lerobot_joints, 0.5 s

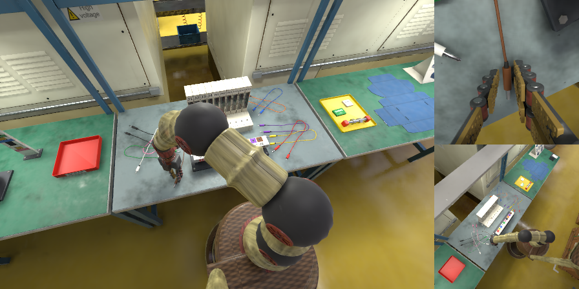R joints -35 12 60 76 8 40 -123, 427 305 30, -15 0 -99, -48 -88 7, 22. Torso joints 252. Base. Camera 44 180 927, 50 -12 -86, -23 -97 0
{"j1.pos": -34.6, "j2.pos": 11.8, "j3.pos": 59.6, "j4.pos": 75.9, "j5.pos": 8.1, "j6.pos": 39.8, "j7.pos": -123.1, "grip.pos": 17, "t1.pos": 251.5, "forward.pos": 0.0, "left.pos": 0.0, "turn_left.pos": 0.0}

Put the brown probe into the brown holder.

{"j1.pos": -34.7, "j2.pos": 10.9, "j3.pos": 63.0, "j4.pos": 73.5, "j5.pos": 8.2, "j6.pos": 39.4, "j7.pos": -123.0, "grip.pos": 17, "t1.pos": 251.5, "forward.pos": 0.0, "left.pos": 0.0, "turn_left.pos": 0.0}
